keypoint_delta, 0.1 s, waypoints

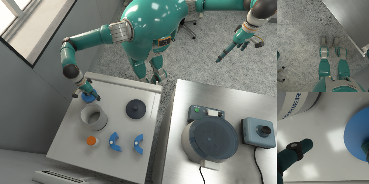R -279 817 367, 26 95 -18, -78 31 54, 83, tips 0 -23 144, 12 86 141, -12 67 148. L 425 586 491, 0 100 0, -85 0 -52, 126, tips 0 75 145, 12 -74 147, -12 -74 147. Base. Camera 878, -3 90 44, 100 3 0

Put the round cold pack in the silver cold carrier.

R504433491496501502503499496t500498501i500476510m500515494 L500499500500501500500501500 B500500500
